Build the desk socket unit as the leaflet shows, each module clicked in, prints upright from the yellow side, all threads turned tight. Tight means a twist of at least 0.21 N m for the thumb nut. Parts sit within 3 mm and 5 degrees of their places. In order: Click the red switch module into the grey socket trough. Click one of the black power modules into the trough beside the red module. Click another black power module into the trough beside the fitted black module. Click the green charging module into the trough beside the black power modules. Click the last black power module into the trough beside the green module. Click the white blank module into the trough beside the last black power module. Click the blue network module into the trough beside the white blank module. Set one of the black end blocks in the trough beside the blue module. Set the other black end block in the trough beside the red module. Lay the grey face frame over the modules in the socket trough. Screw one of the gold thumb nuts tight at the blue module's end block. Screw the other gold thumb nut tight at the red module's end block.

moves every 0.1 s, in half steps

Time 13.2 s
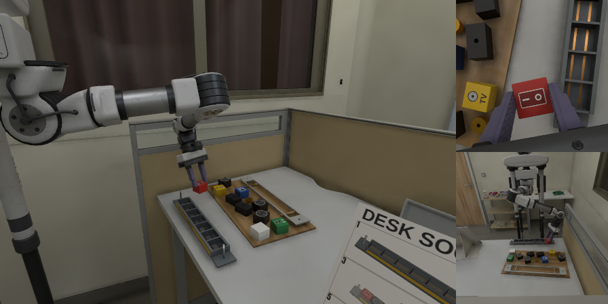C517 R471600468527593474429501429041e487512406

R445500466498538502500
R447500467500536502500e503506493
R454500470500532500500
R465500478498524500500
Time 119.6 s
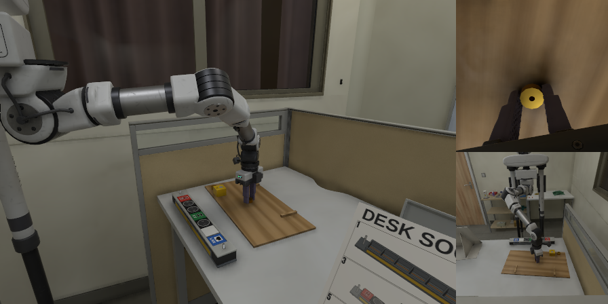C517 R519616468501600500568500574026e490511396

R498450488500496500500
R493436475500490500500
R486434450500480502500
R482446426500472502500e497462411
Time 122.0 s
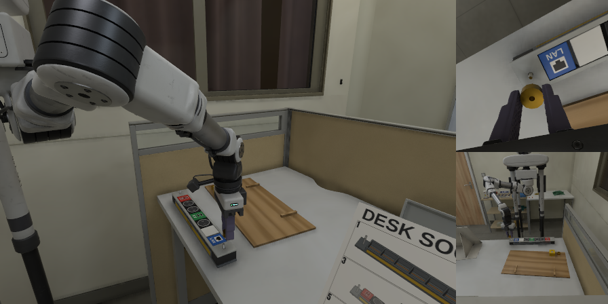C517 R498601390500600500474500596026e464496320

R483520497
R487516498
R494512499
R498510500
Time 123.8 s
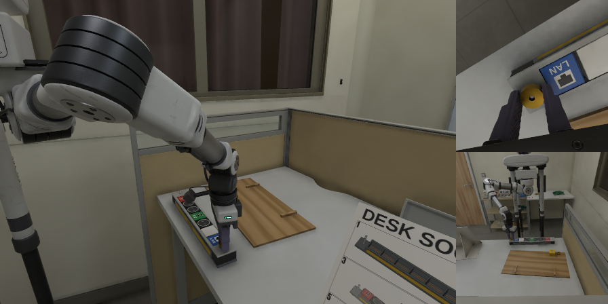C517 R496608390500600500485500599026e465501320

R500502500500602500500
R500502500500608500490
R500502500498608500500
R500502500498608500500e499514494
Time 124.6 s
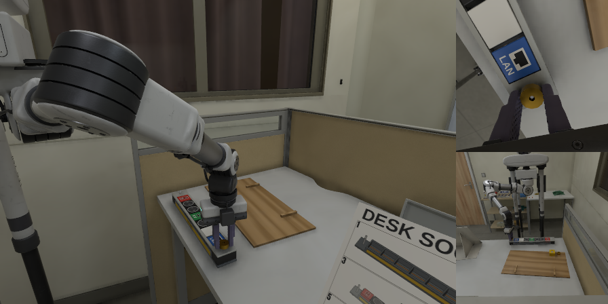C517 R496608390500600501598499518026e464504318

R498502500498608500500
R498502500500606500500
R498502500500606500500
R498502502498606500500
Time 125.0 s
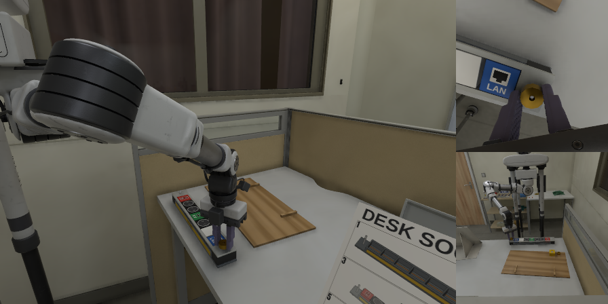C517 R496608390501600501588500452026e463506317

R498502502498608500500
R498502502500608500500e497520494
R498502502500606500500
R498502502500606500500
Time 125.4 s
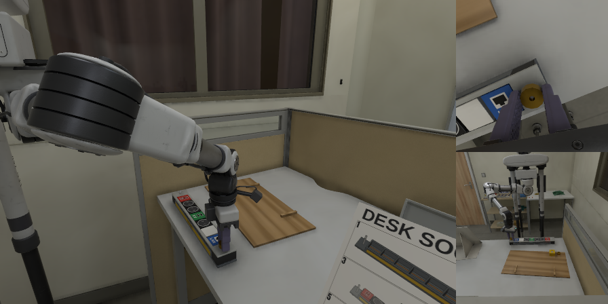C517 R496608390500600500528500404026e463509316

R498504502500606500500
R498504502500608500500
R498504502498608500500
R499504504498606500500
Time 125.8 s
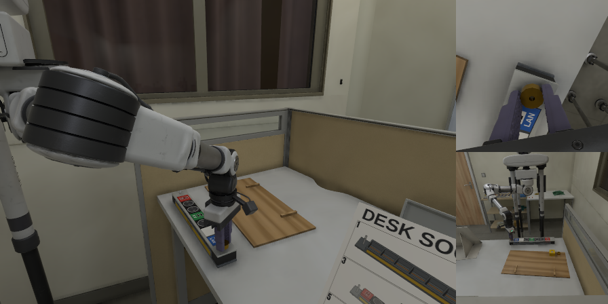C517 R496608390501600500444501417026e462512315

R499504504500606500500
R499504504500606500500
R501504504500606500500e495528493
R501504504500600500500
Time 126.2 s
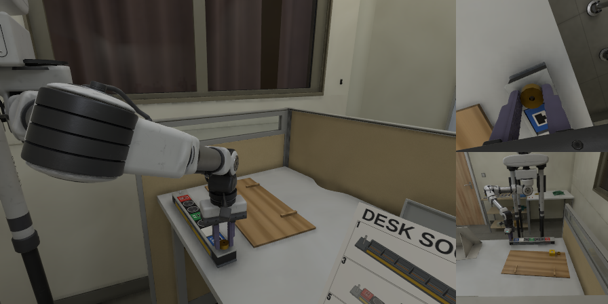C517 R496608390501600500402501479026e461516313

R501502504502564500500
R501502504502524500500
hold
hold
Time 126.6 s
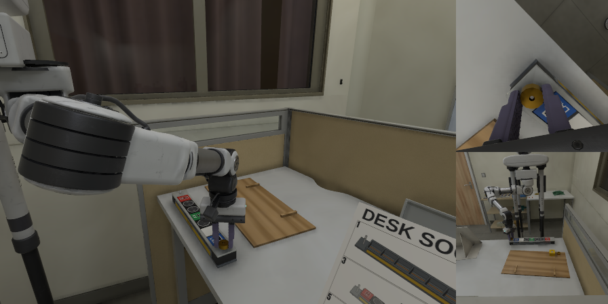C517 R496608390500600500400500508026e460518313

R501504504502500500510
R501502504
hold
hold
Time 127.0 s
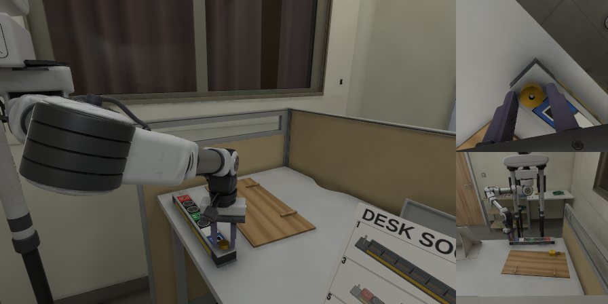C517 R496609390500600500400500509036e460519313

R500500500500490500500
R500500498500454500500
R500500498500412500500
R500500500500392500500
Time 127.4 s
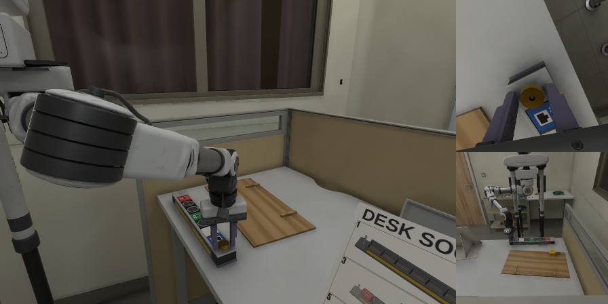C517 R496609390501600500406501467036e461517313

R500500500500388500500
R498500500500388500500
R500500500500386500500
R500500500500386500500
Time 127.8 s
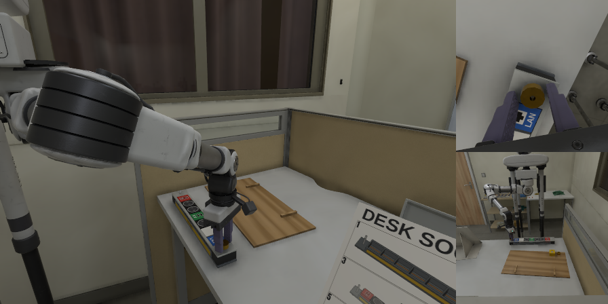C517 R496609390501600500460500408036e462512315

R500500500500388502500
R500500500500388502500
R500500500502388500500
R500500500502386500500e500492502
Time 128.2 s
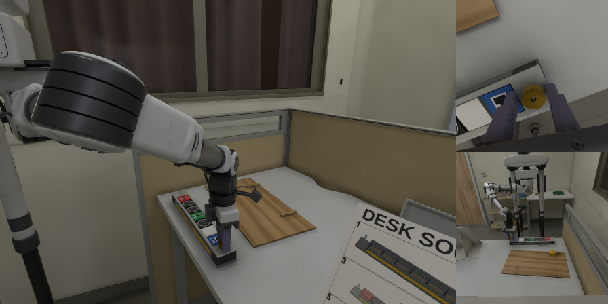C517 R496609390500600500530500405036e463509317

R500500498500386500500
R500500500500388500500
R500500500500388500500
R500500500500386500500
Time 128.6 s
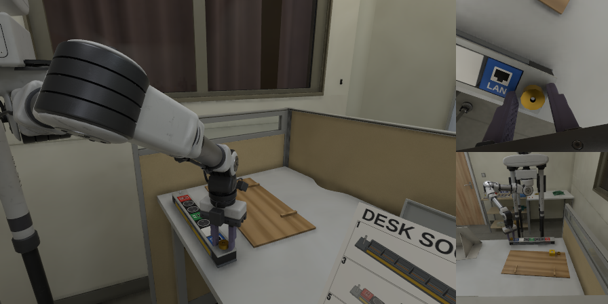C517 R496609390501600500594499467036e464506318

R500500500500386502500
R500500500500388502500
R500500500502388500500
R500500500502388500500e500496502
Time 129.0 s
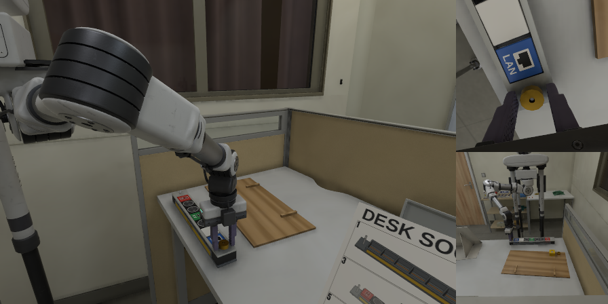C517 R496609390501600501588499547036e465503319

R500500498500388500500
R500500500500386500500
R500500500500386500500
R500500500500388502500
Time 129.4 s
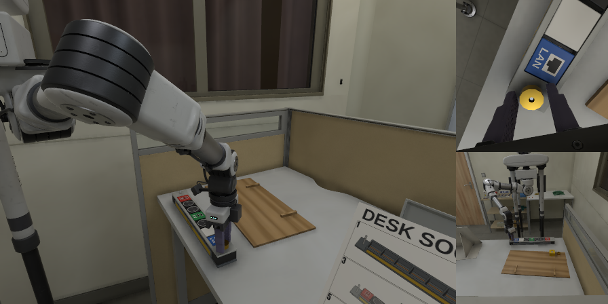C517 R496609390501600500526499597036e465502320

R500500500500388502500
R500500500500386500500
R500500500500386500500e500498502
R500500500500388500500
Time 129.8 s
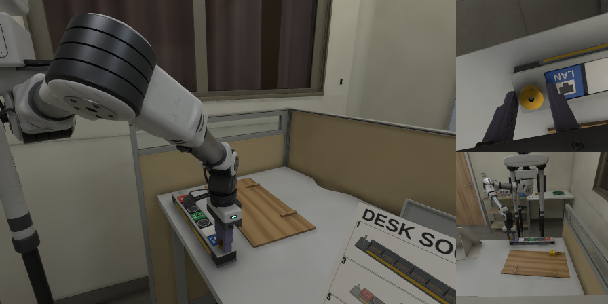C517 R496609390500600500446500584036e466500321

R500500500500396500500
R500498500500432500500
R500500500
hold
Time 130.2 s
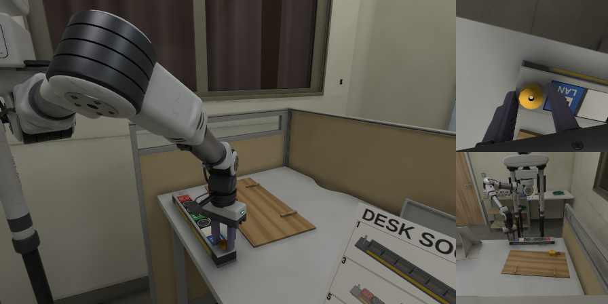C517 R496609390501600500418500557036e466499322

R500500500500500500464
hold
hold
hold
hold
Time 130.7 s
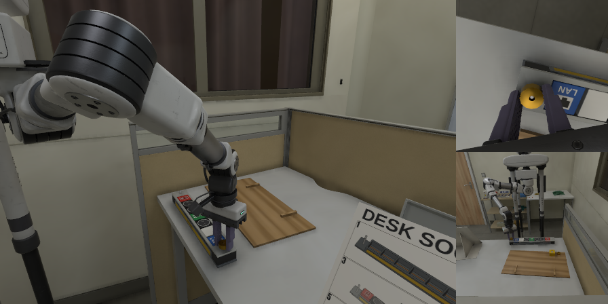C517 R496609390501600500418501557026e466499321

hold
R498500500500508500500
R498500500500546500500
R498500500500588500500
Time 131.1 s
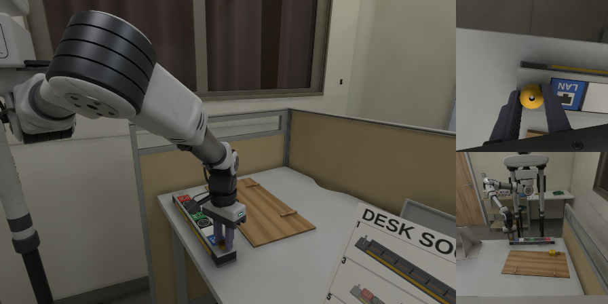C517 R496609390501600500432500573026e466499321

R498500500500608500500
R498500500500614500500
R498500500500614500500
R498502500500614500500
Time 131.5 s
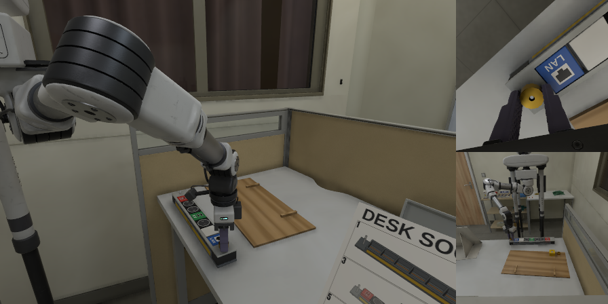C517 R496609390500600500506500600026e465501320

R498502502500614500500
R498502502500614500500e496514491
R498502502500614500500
R498502502498616500500
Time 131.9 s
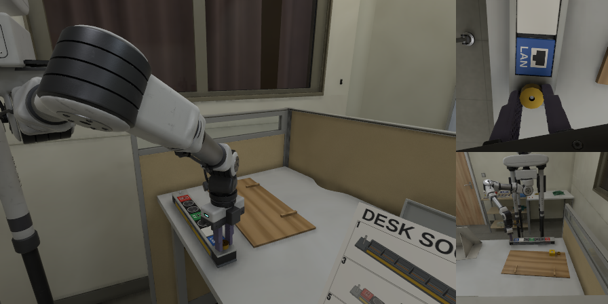C517 R496609390501600501577499563026e464503319

R498502502498616500500
R498502502500614500500
R498502502500614500500
R498502502500614500500
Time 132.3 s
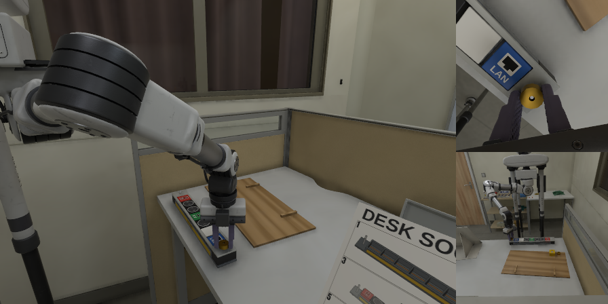C517 R496609390501600500599500486026e464505318

R501502504500614500500
R501502504500614500500e496520491
R501502504500614500500
R500502502500614500500
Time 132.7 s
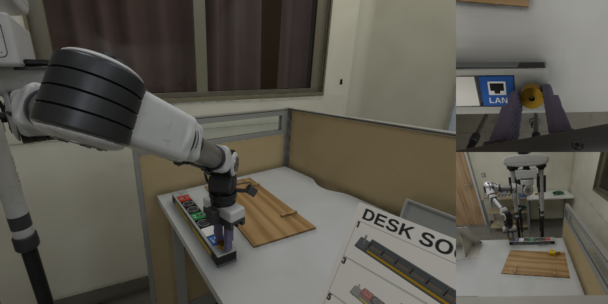C517 R496609390500600501557500418026e463508317

R500502502500614500500
R500502502500614500500
R500502502498614500500
R500502502498614500500
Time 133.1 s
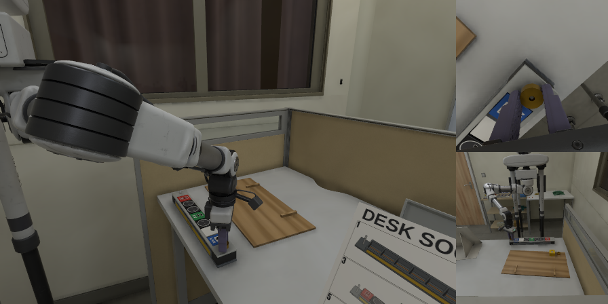C517 R496609390500600501479501402026e462511315

R500502502498614500500
R500502502498614500500
R500502502498616500500e494528491
R500502502498616500500
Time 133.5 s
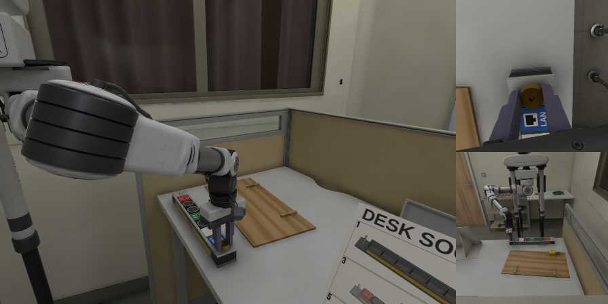C517 R496609390500600500414501449026e461515314

R500502502500614500500
R500502502500606500500
R500502502500568500500
R500502502500528500500
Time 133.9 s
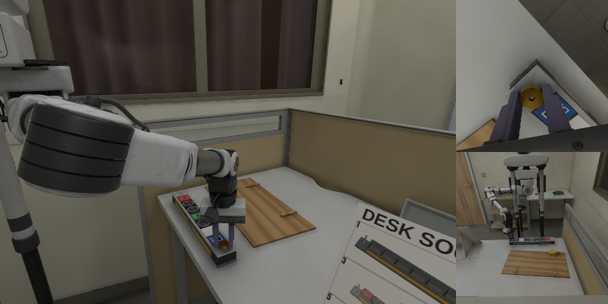C517 R496609390500600500400500507026e460519313

hold
hold
R500502502500500500510
R500500502
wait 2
